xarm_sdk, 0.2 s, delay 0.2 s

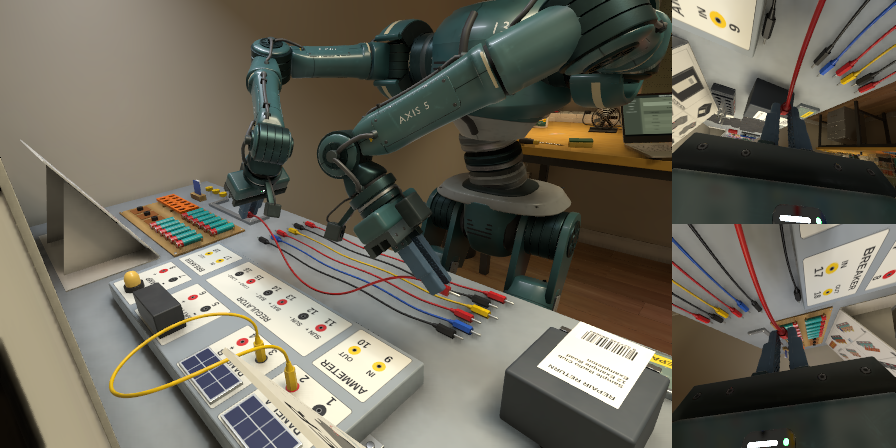R 486 -283 120, -5 -66 -75, 100 -8 0, 12. L 466 165 121, -14 63 -77, -98 -22 0, 12. Base. Camera 849 413 397, -60 -70 -39, -73 68 -7
right.set_servo_cartesian([485.7, -283.5, 120.2, 179.6, 41.6, 85.3])
right.set_gripper_position(94)
left.set_servo_cartesian([466.1, 165.2, 121.2, -179.8, 40.0, -77.2])
left.set_gripper_position(94)
base.move(0.0, 0.0, 0.0)

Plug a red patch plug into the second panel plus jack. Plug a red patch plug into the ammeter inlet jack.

right.set_servo_cartesian([507.8, -250.7, 149.5, 179.2, 28.6, 74.0])
right.set_gripper_position(1)
left.set_servo_cartesian([475.4, 165.0, 150.6, -180.0, 27.3, -64.8])
left.set_gripper_position(0)
base.move(0.1, 0.0, 0.0)
